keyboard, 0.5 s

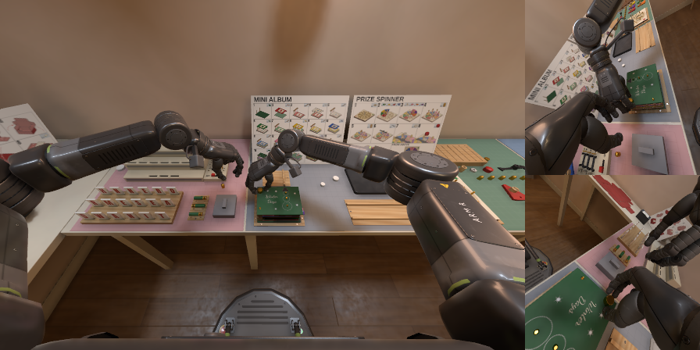R -7 523 391, 1 100 0, -98 1 -18, 24, tips 15 27 124, 24 66 126, 6 66 126, -10 40 66, -21 39 59. L -107 428 379, 0 100 -1, -87 0 -50, 28, tips 15 -25 125, 24 -68 125, 6 -68 126, -10 -40 66, -21 -39 59. Base. Head 0 47. Camera 601, 0 75 66, 100 0 0

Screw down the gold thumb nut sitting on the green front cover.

R> a1 q55 L> a1 x1
